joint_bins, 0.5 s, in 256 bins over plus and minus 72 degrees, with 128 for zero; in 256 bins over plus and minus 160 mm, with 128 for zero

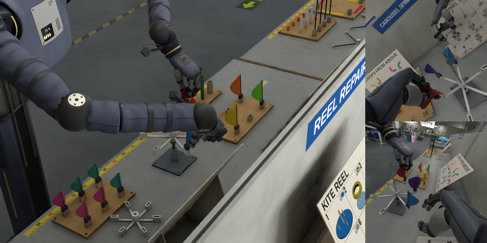R joints 66 20 -78 53 114 -67 -43, 574 -45 209, -40 15 -90, 34 94 0, 33, tips 15 23 124, 24 70 125, 6 70 125, -10 40 66, -21 39 59. L joints 74 60 -105 124 29 -51 71, 466 184 211, 2 -3 -100, -95 30 -2, 0, tips 15 -42 124, 24 -53 125, 6 -52 125, -10 -43 56, -22 -42 51. Torso joints 785. Base. Camera 983 -1290 1139, -29 78 -55, 95 31 -5

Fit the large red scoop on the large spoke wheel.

128 128 128 128 128 128 128 88 128 128 128 128 128 128 128 128 128 128 128 128 128 128 128 123 126 128 124 123 131 129 0 128 128 128 128 128 128 128 128 128 128 128 128 128 128 128 128 128 128 128
